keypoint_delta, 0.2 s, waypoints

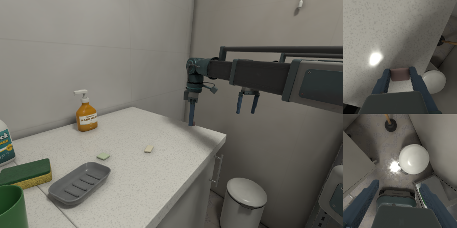R 428 278 894, 0 100 0, 98 0 19, 80. L 104 278 702, 0 100 0, 18 0 98, 36. Camera 1187, 2 33 94, 100 -6 0

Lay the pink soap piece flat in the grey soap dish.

R499495501 L500495500499501495500501505
